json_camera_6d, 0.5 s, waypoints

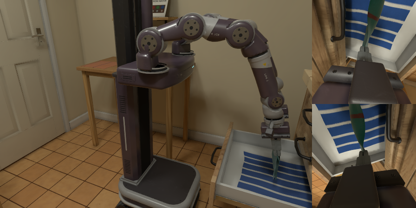R 484 191 857, 24 93 27, 87 -8 -49, 2. L 570 126 1002, 24 93 27, -86 8 50, 2. Base. Camera 1167, -2 -92 -38
{"right": {"position": [0.484, 0.191, 0.857], "rotation": [0.437, -0.354, 0.827, 0.868, -0.076, -0.491], "gripper": 0.002}, "left": {"position": [0.570, 0.126, 1.002], "rotation": [-0.444, 0.353, -0.824, -0.863, 0.081, 0.499], "gripper": 0.002}, "base": [0.000, 0.000, 0.000]}

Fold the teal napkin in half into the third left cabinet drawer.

{"right": {"position": [0.497, 0.230, 0.865], "rotation": [0.437, -0.354, 0.827, 0.864, -0.092, -0.496], "gripper": 0.000}, "left": {"position": [0.584, 0.166, 1.012], "rotation": [-0.444, 0.353, -0.824, -0.859, 0.092, 0.503], "gripper": 0.000}, "base": [0.001, 0.000, 0.000]}
